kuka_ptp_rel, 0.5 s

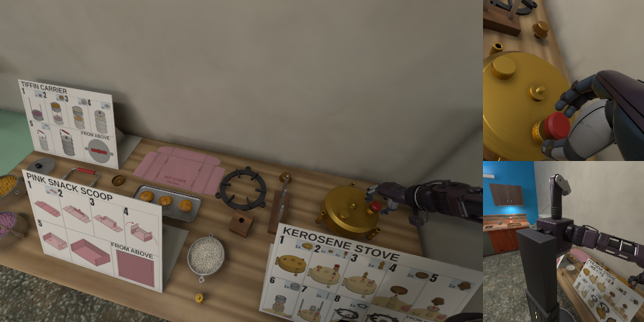R joints 70 74 -123 71 -5 22 83, 415 -452 125, 0 0 -100, 90 44 0, 35, tips 12 15 105, 20 63 105, 5 63 105, -8 34 55, -18 33 50. Torso joints 862. Base. Camera 126 -10 757, 62 -5 -78, -8 -100 0

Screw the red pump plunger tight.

PTP_REL {A1 -3.98, A2 -7.23, A3 3.69, A4 -17.51, A5 -4.39, A6 24.63, A7 -14.85}
GRIP(21.4)
SET_thumb({thumb_x 0.0, thumb_y 7.0, thumb_z 0.1})
SET_index({index_x -0.1, index_y -7.8, index_z 0.0})
SET_middle({middle_x 0.0, middle_y -7.2, middle_z 0.0})
